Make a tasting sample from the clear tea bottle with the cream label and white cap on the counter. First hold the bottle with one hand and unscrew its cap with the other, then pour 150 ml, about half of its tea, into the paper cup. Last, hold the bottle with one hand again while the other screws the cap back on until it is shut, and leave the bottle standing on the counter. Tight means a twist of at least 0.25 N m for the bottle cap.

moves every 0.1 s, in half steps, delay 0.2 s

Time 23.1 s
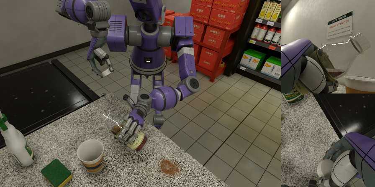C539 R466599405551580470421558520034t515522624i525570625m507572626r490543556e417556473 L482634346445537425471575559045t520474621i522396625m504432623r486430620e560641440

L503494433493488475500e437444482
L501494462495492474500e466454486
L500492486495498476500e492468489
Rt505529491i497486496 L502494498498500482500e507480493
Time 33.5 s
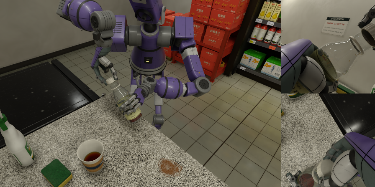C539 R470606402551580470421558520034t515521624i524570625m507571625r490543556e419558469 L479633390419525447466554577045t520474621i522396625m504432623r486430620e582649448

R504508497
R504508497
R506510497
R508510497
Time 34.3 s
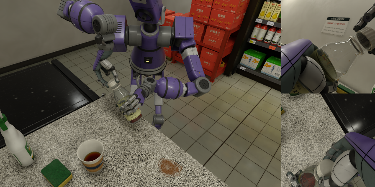C539 R472610401552580470421558520034t515521624i524570625m507571625r490543556e420558467 L479633390419525447466554577045t519474621i522396625m504432623r486429620e582649448

Rt504538486i498483494m500482493
Ri497482494m499481493
Rt505540484i497481494m499480492
R500502500502504500500
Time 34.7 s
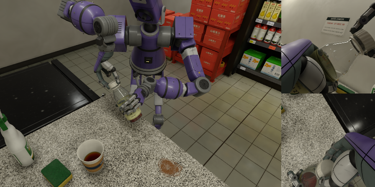C539 R472610401552580470421558520034t515521624i524569625m507571625r490543556e420558467 L479633390419525447466554577045t519474621i522396625m504432623r486430620e581649448

R500502500507514495500
R502502500517528490500e508508485
R502502500528544484500
R500502500540560479500
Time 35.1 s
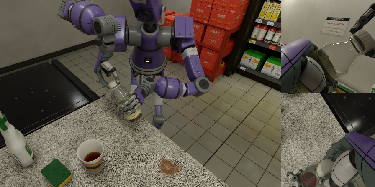C539 R472610401551580469425559528034t514522624i524569625m506571625r490543556e421559466 L479633390419525447466554577045t519474621i522396625m504432623r486430620e582649448

R500502500551578471500
R502502498556588466500
R502502498558592464500e495534476
R502502500558592464500
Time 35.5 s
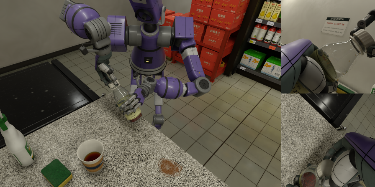C539 R472610401551580470462553576034t514522624i524570625m506571625r490543556e425562460 L479633390419525447466554577045t519474621i522396625m504432623r486430620e582649448

R500502500560592464500
R500500498560592464500
R500500498560594464500
R500500498558592466500e437530545
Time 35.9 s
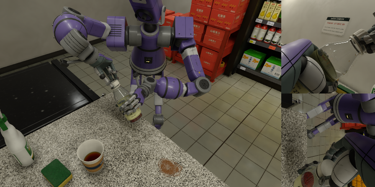C539 R472611401551580470534514593034t514522624i524570625m506571625r490543556e419569460 L479633390419525447466554577045t519474621i522396625m504432623r486430620e582649448

R500500498560596464500
R500500498558594464500
R500500498558594464500
R500500498558592464500
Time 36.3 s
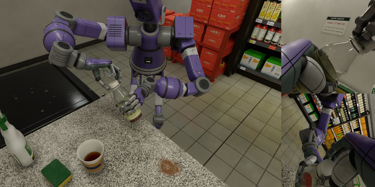C539 R472611401551581470582465545034t515522624i524570625m506571625r490543556e405574472 L479633390419525447466553577045t519474621i522396625m504432623r485430620e582649448

R498500498558594466500
R500500500558594466500
R502500500558594464500
R500500498558592464500
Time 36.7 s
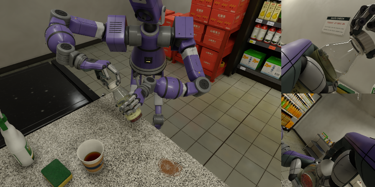C539 R472611400551581470573441465034t515522624i524570625m506571625r490543556e397574488 L479633390419525447466553577045t519474621i522396625m504432623r485430620e581649448

R500500498558592466500
R498502498551582471500
R498502498538562481500
R498502498523536489500t505538485i497482494m500481493
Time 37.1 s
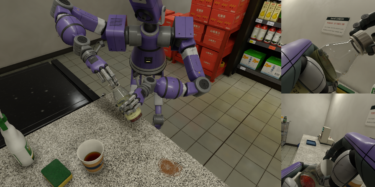C539 R473610401552580470513458410034t515522624i524570625m506571625r490543556e406557495 L479633390419525447466554577045t519474621i522396625m504432623r486430620e581649448

R500500498509516495500t504530490i498486496m500485495
R500500498t504533489i498484496m499484495
Rt504536486i498482494m499482493
Rt504540484i497480494m499480492
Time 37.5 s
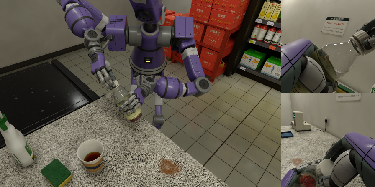C539 R472611401552580470488472405034t516522624i524570625m507571626r490543556e411550495 L479633390419525447466554577045t519474621i522396625m504432623r486430620e581649448

Rt502529491i498485496m500485495
R500500500498498502500t500509498i499496499m500496499
R500500500496496503500t500499500i500501500m500501500 L500498502500500500500
R500500500496494503500t500499500i500501500m500501500
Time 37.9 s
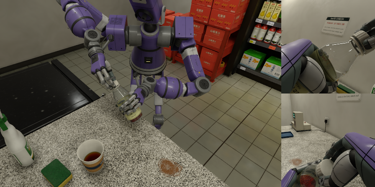C539 R472611400551580470489471405034t516522624i524570625m506571626r490543556e411550495 L479633390419525447466554577045t519474621i522396625m504432623r486430620e581649448

R500500500491486505500t500499500i500502500m500502500
R500500500476464513500t499499500i500502500m500503500
R500500500462440521500t499494500i500506500m500506500r500499502
R500500498453424526500t498495500m500504500r500499505
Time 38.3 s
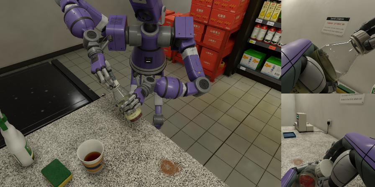C539 R473610401551580469499465406040t517519624i524573625m506574626r490543556e406556495 L479633390419525446466554577045t519474621i522396625m504432623r486430620e581649448

R500500500448418531500t499498500i500503500r500499506
R498502500444414534500r500499505
R498502500446416531500m500500499r500499505
R498500500447416529500t500501500r500499504
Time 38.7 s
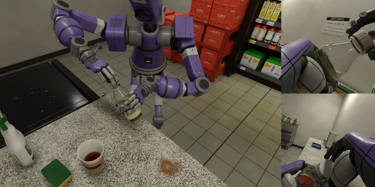C539 R473610400551581470556443440049t515514624i524578625m506578626r490542561e397573489 L479633390419525447466554577045t519474621i522396625m504432623r486430620e582649448

R500500500446412531500
R502500500446414531500e539502426
R502500502446414531500
R502500502448414533500
